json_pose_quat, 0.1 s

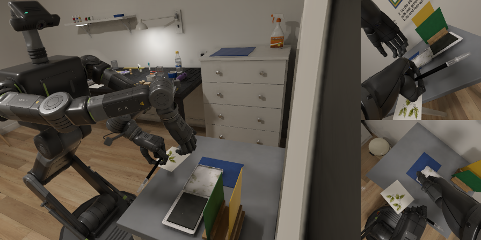R 605 -4 142, -57 16 -81, 82 20 -54, 0, tips 65 96 80, 23 80 105, 5 84 111, -13 78 106, -32 69 91. L 552 -43 54, 21 3 -98, -97 -9 -22, 0, tips 17 -39 105, 18 -59 107, 6 -44 63, -10 -42 56, -22 -42 51. Base. Camera 967 -565 562, -45 77 -45, 89 44 -12
{"right": {"position": [0.605, -0.004, 0.142], "rotation": [0.281, -0.620, -0.720, 0.132], "gripper": 0.000, "thumb": [0.065, 0.096, 0.080], "index": [0.023, 0.080, 0.105], "middle": [0.005, 0.084, 0.111], "ring": [-0.013, 0.078, 0.106], "little": [-0.032, 0.069, 0.091]}, "left": {"position": [0.552, -0.043, 0.054], "rotation": [0.084, -0.735, 0.670, -0.069], "gripper": 0.000, "thumb": [0.017, -0.039, 0.105], "index": [0.018, -0.059, 0.107], "middle": [0.006, -0.044, 0.063], "ring": [-0.010, -0.042, 0.056], "little": [-0.022, -0.042, 0.051]}, "base": [0.000, 0.000, 0.000]}

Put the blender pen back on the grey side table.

{"right": {"index": [0.023, 0.080, 0.104], "middle": [0.005, 0.083, 0.110]}, "left": {"position": [0.548, -0.064, 0.033], "rotation": [0.027, -0.733, 0.680, -0.020], "thumb": [0.018, -0.045, 0.102], "index": [0.019, -0.053, 0.105], "ring": [-0.011, -0.042, 0.056], "little": [-0.021, -0.041, 0.052]}}
